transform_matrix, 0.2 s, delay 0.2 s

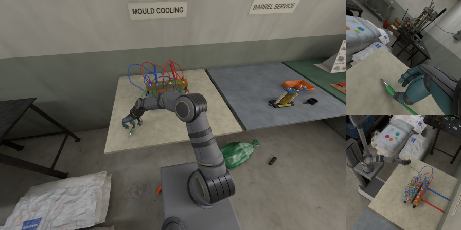R 448 356 51, -6 5 -100, 16 99 4, 22, tips 13 22 104, 20 57 105, 5 56 105. Base. Head -9 52. Camera 13 147 677, 62 -9 -78, -15 -99 0
matrix: -0.985 0.164 -0.061 0.448 0.161 0.986 0.050 0.356 0.069 0.039 -0.997 0.051; gripper: 0.022; thumb: 0.013 0.022 0.104; index: 0.020 0.057 0.105; middle: 0.005 0.056 0.105
base: 0.000 0.000 0.000
head: -0.149 0.899

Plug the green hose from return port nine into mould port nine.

matrix: -0.985 0.156 -0.077 0.446 0.152 0.987 0.060 0.358 0.085 0.048 -0.995 0.050
